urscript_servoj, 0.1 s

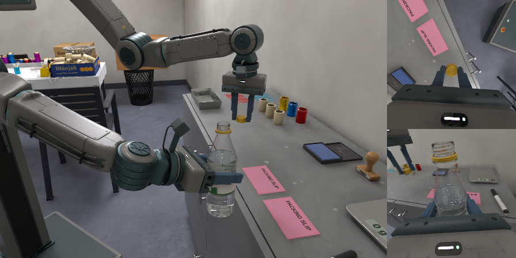R joints 42 -16 27 72 -42 79, 769 141 126, 48 82 -31, 87 -50 0, 62. L joints 39 12 63 9 -102 98, 698 361 158, 0 0 -100, -97 -23 0, 30. Torso joints 915. Camera 992 -314 454, -51 75 -42, 83 56 -1
servoj([0.7302, -0.2852, 0.4631, 1.2603, -0.7313, 1.3860]) # right
rq_move(112) # right
servoj([0.6792, 0.2015, 1.0926, 0.1540, -1.7736, 1.7033]) # left
rq_move(185) # left
set_torso([0.915])

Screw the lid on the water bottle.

servoj([0.7255, -0.2858, 0.4736, 1.2535, -0.7330, 1.3936]) # right
rq_move(122) # right
servoj([0.7359, 0.1109, 1.1396, 0.0808, -1.8745, 1.9579]) # left
rq_move(254) # left
